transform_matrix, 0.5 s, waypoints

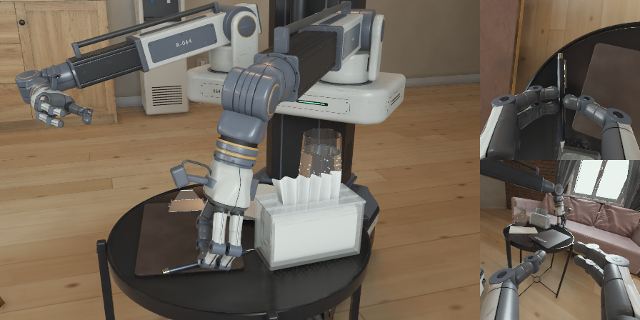R 603 -245 647, 36 93 -12, 91 -32 25, 41, tips 0 -30 146, 12 28 147, -12 28 147. L 807 219 550, 33 -11 -94, -65 -74 -15, 5, tips 0 13 129, 12 -9 131, -12 -9 130. Camera 1292 540 925, -82 -45 -36, -48 88 0
right matrix: -0.196 0.914 0.355 0.603 0.195 -0.319 0.928 -0.245 0.961 0.251 -0.115 0.647; gripper: 0.041; thumb: 0.000 -0.030 0.146; index: 0.012 0.028 0.147; middle: -0.012 0.028 0.147
left matrix: 0.681 -0.652 0.333 0.807 -0.660 -0.743 -0.106 0.219 0.317 -0.148 -0.937 0.550; gripper: 0.005; thumb: 0.000 0.013 0.129; index: 0.012 -0.009 0.131; middle: -0.012 -0.009 0.130

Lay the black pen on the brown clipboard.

right matrix: -0.197 0.914 0.355 0.603 0.194 -0.319 0.928 -0.245 0.961 0.251 -0.115 0.647
left matrix: 0.576 -0.751 0.323 0.757 -0.747 -0.644 -0.165 0.146 0.332 -0.146 -0.932 0.546; gripper: 0.000; thumb: 0.000 0.010 0.127; index: 0.012 -0.006 0.129; middle: -0.012 -0.007 0.129
